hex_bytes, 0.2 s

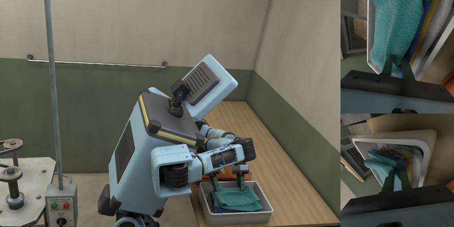R 358 1089 1254, 36 76 -53, -18 62 76, 18. L 492 1089 1271, 11 78 -62, -14 63 76, 23. Base. Camera 1981, 5 47 88, 99 -11 0

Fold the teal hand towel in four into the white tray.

7F97F87E7804805806C2B7FD7FA7E5800800800C00800800800
